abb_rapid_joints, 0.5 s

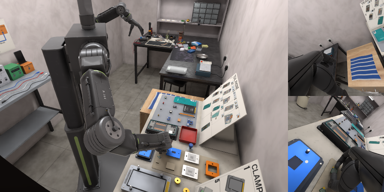R joints 1 71 -43 101 99 -30 -63, 350 -314 7, 0 1 -100, 49 87 0, 5, tips 14 25 91, 15 50 91, 6 37 59, -8 34 52, -18 34 47. L joints -66 68 95 129 89 -81 16, 339 439 396, 0 0 -100, -100 0 0, 81, tips 13 10 103, 18 -89 104, 3 -90 105, -11 -90 102, -24 -88 86. Torso joints 864. Base. Camera 137 -860 742, 17 81 -57, 98 -20 1
T_ROB_R: MoveAbsJ [1.5,71.2,-42.8,100.8,99.2,-30.3,-63.3], vmax, fine, tool0;
T_ROB_R: g_MoveTo 5.3;
T_ROB_R: Set_thumb [14.5,25.4,90.5];
T_ROB_R: Set_index [15.2,49.8,91.5];
T_ROB_R: Set_middle [5.7,36.7,58.8];
T_ROB_R: Set_ring [-7.9,34.0,51.6];
T_ROB_R: Set_little [-17.9,33.6,46.9];
T_ROB_L: MoveAbsJ [-66.3,67.5,94.5,128.6,89.2,-80.8,16.4], vmax, fine, tool0;
T_ROB_L: g_MoveTo 80.6;
T_ROB_L: Set_thumb [12.6,10.3,103.3];
T_ROB_L: Set_index [17.7,-89.0,104.3];
T_ROB_L: Set_middle [3.4,-89.5,105.3];
T_ROB_L: Set_ring [-10.6,-90.1,102.1];
T_ROB_L: Set_little [-23.7,-87.9,85.8];
Set_torso [864.4];
Set_base [0.0,0.0,0.0];

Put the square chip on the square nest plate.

T_ROB_R: MoveAbsJ [1.4,74.9,-41.9,105.0,99.3,-30.3,-60.2], vmax, fine, tool0;
T_ROB_R: g_MoveTo 1.8;
T_ROB_R: Set_thumb [14.6,27.3,89.5];
T_ROB_R: Set_index [15.9,48.1,90.8];
T_ROB_R: Set_middle [5.7,36.7,58.9];
T_ROB_R: Set_ring [-8.0,34.0,51.4];
T_ROB_R: Set_little [-17.7,33.8,46.9];
Set_base [0.1,0.0,0.0];
